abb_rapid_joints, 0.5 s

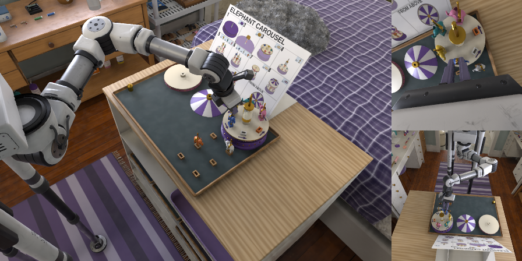R joints -47 103 90 106 96 74 -58, 807 -57 152, 38 -2 -93, -5 -100 0, 12. Torso joints 681. Base. Camera 364 -550 858, 32 53 -79, 86 -51 0
MoveAbsJ [-47.4,102.8,89.7,105.7,96.2,74.4,-58.0], vmax, fine, tool0;
g_MoveTo 12.1;
Set_torso [681.0];
Set_base [0.0,0.0,0.0];

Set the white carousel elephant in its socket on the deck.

MoveAbsJ [-41.4,104.4,87.8,101.1,85.6,82.4,-66.7], vmax, fine, tool0;
g_MoveTo 21.1;
Set_base [0.1,0.2,0.0];
